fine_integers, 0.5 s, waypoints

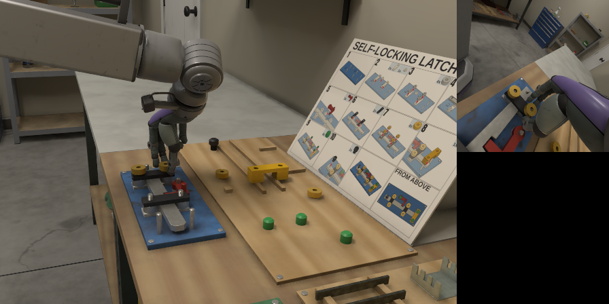R 281 595 45, 1 1 -100, -97 23 -1, 30, tips 15 25 122, 24 70 123, 6 70 123, -8 32 78, -18 32 70. Base. Camera 920 86 376, -64 68 -35, 72 69 3
28121,59516,4514,-19424,24510,-14,3016,1487,2483,12213,2410,7008,12301,581,6989,12296,-824,3184,7842,-1794,3245,7034,0,0,0

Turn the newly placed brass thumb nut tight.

28093,59535,4538,-28618,12999,-20,2660,1487,2833,12213,2410,6708,12301,581,6689,12296,-824,3172,7804,-1767,3203,7025,6,-12,-3
